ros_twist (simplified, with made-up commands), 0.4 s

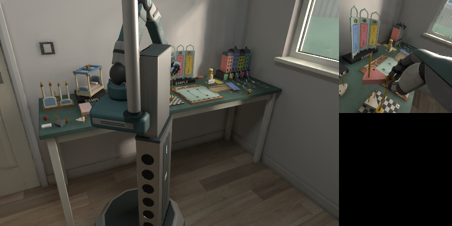R -63 -540 1019, 22 -41 -88, -67 -73 17, 13, tips 15 30 124, 23 57 125, 5 59 126. Base. Camera -376 964 1479, 19 -87 -45, -97 -23 3

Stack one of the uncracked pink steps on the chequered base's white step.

twist: {linear: {x: 0.000, y: 0.001, z: -0.024}, angular: {x: -0.04, y: 0.01, z: 0.00}}
gripper: {position: 0.000}
thumb: {thumb_x: 0.000, thumb_y: 0.000, thumb_z: 0.000}
index: {index_x: 0.000, index_y: 0.000, index_z: 0.000}
middle: {middle_x: 0.000, middle_y: 0.000, middle_z: 0.000}
cmd_vel: {linear: {x: 0.000, y: 0.000}, angular: {z: 0.000}}
